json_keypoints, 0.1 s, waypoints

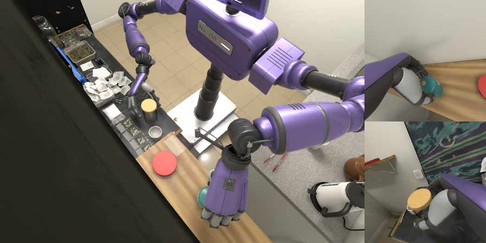R 580 -75 125, 3 82 -58, 100 -4 0, 116, tips 26 11 218, 37 153 219, 7 153 219, -22 155 213, -48 158 191. L 735 570 459, 0 0 -100, -80 -60 0, 81, tips 26 -28 218, 37 -136 219, 7 -136 219, -22 -129 213, -48 -133 191. Camera 911 526 1290, -34 -30 -89, -75 66 6
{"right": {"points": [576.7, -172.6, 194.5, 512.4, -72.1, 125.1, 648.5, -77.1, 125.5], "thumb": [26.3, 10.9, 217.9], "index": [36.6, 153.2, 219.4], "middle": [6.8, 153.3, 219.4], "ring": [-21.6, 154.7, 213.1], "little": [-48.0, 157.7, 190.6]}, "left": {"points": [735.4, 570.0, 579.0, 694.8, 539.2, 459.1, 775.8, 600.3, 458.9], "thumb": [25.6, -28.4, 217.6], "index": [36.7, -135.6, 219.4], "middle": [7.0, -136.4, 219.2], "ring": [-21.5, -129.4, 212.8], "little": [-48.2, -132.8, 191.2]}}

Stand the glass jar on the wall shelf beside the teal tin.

{"right": {"points": [577.9, -172.9, 193.9, 512.9, -72.5, 125.0, 649.0, -76.3, 125.7], "thumb": [26.6, 10.1, 217.4], "middle": [6.8, 153.5, 219.4], "ring": [-21.6, 154.5, 213.0], "little": [-48.0, 157.7, 190.8]}, "left": {"points": [735.7, 570.6, 574.2, 700.8, 544.1, 454.3, 770.3, 596.8, 454.1], "thumb": [27.5, -55.6, 213.5], "index": [35.9, -118.7, 217.3], "middle": [6.8, -126.5, 217.3], "ring": [-21.6, -129.8, 212.8], "little": [-48.1, -133.1, 191.2]}}
